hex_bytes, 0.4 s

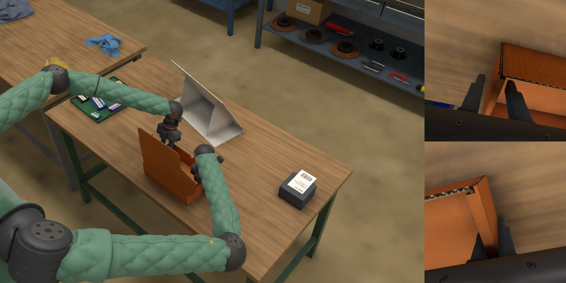R -29 1444 1136, -3 100 -4, 75 0 -66, 9. L -205 1406 1330, -21 95 -24, 76 1 -65, 32. Base. Camera 2251, 1 71 70, 100 -1 0

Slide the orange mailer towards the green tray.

7FE7F67FD800800800FF28247FB940800800800B48800800800
